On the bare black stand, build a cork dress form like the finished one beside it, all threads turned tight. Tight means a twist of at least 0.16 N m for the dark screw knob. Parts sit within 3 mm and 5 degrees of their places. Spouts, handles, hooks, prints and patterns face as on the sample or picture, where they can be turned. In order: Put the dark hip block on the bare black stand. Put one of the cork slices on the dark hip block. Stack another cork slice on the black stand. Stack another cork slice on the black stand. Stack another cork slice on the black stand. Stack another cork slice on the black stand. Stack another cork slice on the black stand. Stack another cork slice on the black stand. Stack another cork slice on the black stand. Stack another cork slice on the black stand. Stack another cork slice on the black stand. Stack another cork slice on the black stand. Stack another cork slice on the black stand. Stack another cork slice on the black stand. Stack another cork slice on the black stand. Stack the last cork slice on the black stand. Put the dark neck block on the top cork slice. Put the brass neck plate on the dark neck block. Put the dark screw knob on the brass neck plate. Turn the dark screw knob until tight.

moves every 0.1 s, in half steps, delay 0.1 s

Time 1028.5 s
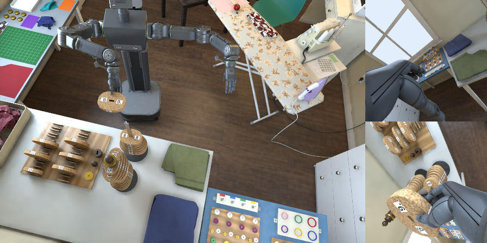C565 R432762410512498401500600498017t513524605i518553605m504553606r489553603l476550592e363745487 L589780446501598479493521598080t513510603i518411604m503410605r489410602l476412586e556772538

hold
R495498504
hold
R495498504
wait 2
B500504500
B499513498
B497527497
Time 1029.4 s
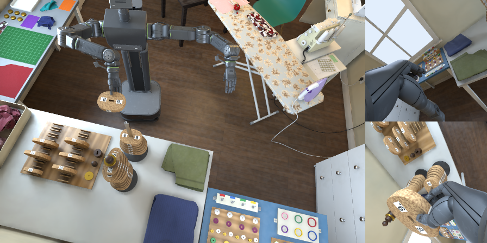C565 R432762410512498401500600498017t513524605i518553605m504553606r489553603l476550592e363745487 L589780446501598479493521598080t513510603i518411604m503410605r489410602l476412586e556772538

B496539495
B495547495
B495547494
B496542495
B497532496
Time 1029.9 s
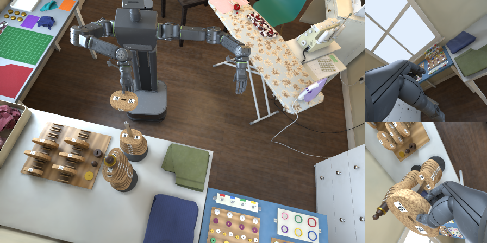C565 R450762412510498401500600498017t513524605i518553605m504553606r489553603l476550592e382745491 L608781446501598479495521598080t513510603i518411604m503410605r489410602l476412586e575772538

B498518498
hold
hold
hold
hold
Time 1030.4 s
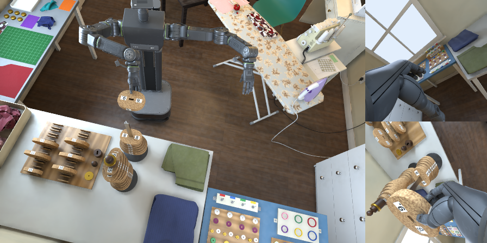C565 R455762413510498400500600498017t513524605i518553605m504553606r489553603l476550592e389745492 L613779445501598479496521598080t513510603i518411604m503410605r489410602l476412586e584772538

Rt500521493l500499500
hold
hold
hold
hold
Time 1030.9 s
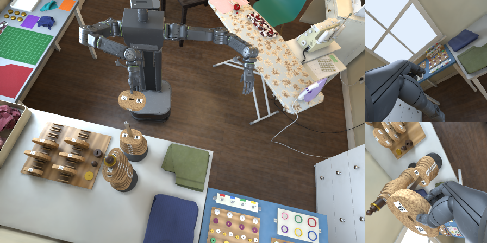C565 R457762413510499400500600498017t513524605i518553605m504553606r489552603l476550592e390745492 L615780446500598479495521598080t513510603i518411604m503410605r489410602l476412586e584772538

hold
hold
hold
hold
R492498488t501522492l500499500
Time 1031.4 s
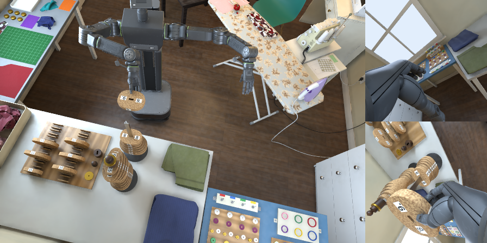C565 R457762413510498400500600498017t513524605i518553605m504553606r489552603l476550592e390745492 L615780446501598479496521598080t513510603i518411604m503410605r489410602l476412586e584772538

R489500468501500502500
R484502440
R482504418501498504500
R479504406499498504500
R478504404500498506500
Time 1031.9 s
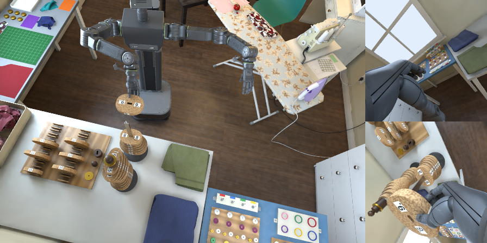C565 R455763405510499400499600499017t513524605i518553605m504553606r489552603l476549592e392747490 L614780446501598479496521598080t513510603i518411604m503410605r489410602l476412586e584772538

R479502417
R482504432
R485506454
R488508472
R494512485
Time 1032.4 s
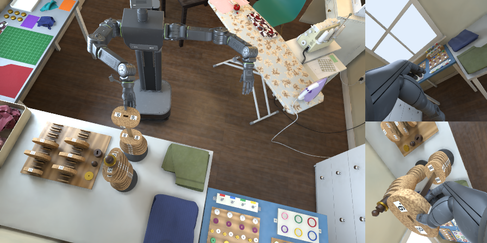C565 R452764388511500401496600500017t513524605i518553605m504553606r489552603l476549592e400753486 L615780445501598479496521598080t513510603i518411604m503410605r489410602l476412586e584772538

R495516495
R496522501
R497528503
R497532503
R497536503
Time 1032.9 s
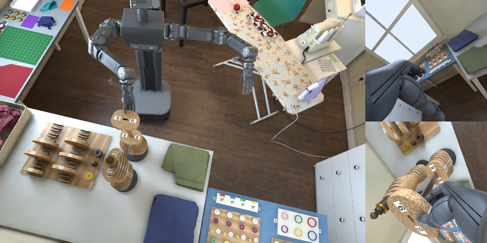C565 R451768386511500401496600499017t513524605i518553605m504553606r489552603l476549592e400756485 L615780446501598479496521598080t513510603i518411604m503410605r489410602l476412586e584772538

R499538502
R497536503
R497532505
R497524503
R497516505
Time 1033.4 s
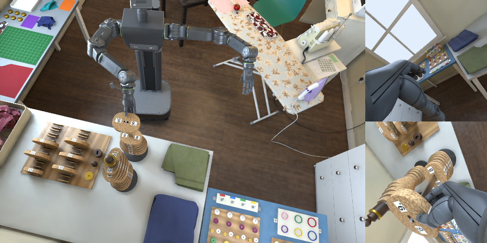C565 R451775386511499401496600499017t513524605i518553605m504553606r489552603l476549592e399758484 L615780446501598479496521598080t513510603i518411604m503410605r489410602l476412586e584772538

hold
hold
R497498503t499521493i498488496r501496498l501500500
hold
hold
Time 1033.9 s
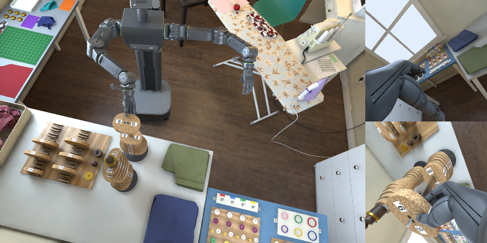C565 R451777386511500401496600499017t513524605i518553605m504553606r489552602l476549592e398759483 L615780446501598479496521598080t513510603i518411604m503410605r489410602l476412586e584772538

R499508502
R499524502t500522492r500498499
R499554502
R497582503e497528488
R497610503
